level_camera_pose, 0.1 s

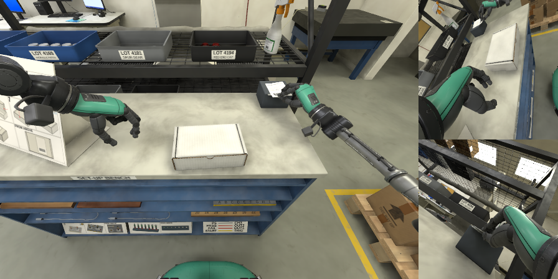R 289 356 566, -42 46 78, -23 -89 39, 0, tips 15 38 124, 23 48 125, 6 50 124, -10 40 63, -21 39 57. L -228 314 297, -1 100 -1, -77 -1 -64, 38, tips 15 -20 124, 24 -73 125, 6 -73 126, -10 -40 66, -21 -40 59. Base. Head 0 42. Camera 642, 0 74 67, 100 0 0
R572589391458546578477411539000t500500500i500500500m500500500r500500500l500500500 L443579324499600499423499436038t500500500i500500500m500500500r500500500l500500500 B500500500 E500500

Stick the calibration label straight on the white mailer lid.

R573583391458543580477410536000t502516494i498495497m500496498r500500498l500500498 L451576328495600496424494435038 E501500
